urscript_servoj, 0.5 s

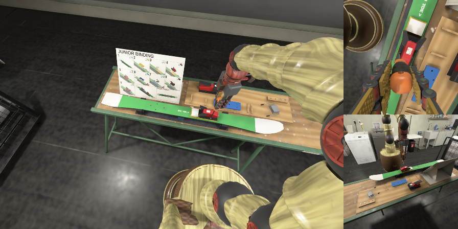R joints -3 -11 30 110 0 51 -106, 456 25 253, 2 0 -100, 95 32 2, 31. Torso joints 259. Base. Camera 38 200 873, 46 6 -89, 14 -99 0
servoj([-0.0542, -0.1987, 0.5152, 1.9124, 0.0055, 0.8897, -1.8425])
rq_move(195)
set_torso([0.259])
set_base([0.000, 0.000, 0.0000])

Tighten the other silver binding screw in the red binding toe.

servoj([-0.0613, -0.1864, 0.5179, 1.9064, -0.0114, 0.8879, -1.1271])
rq_move(213)
set_base([0.000, 0.000, 0.0001])
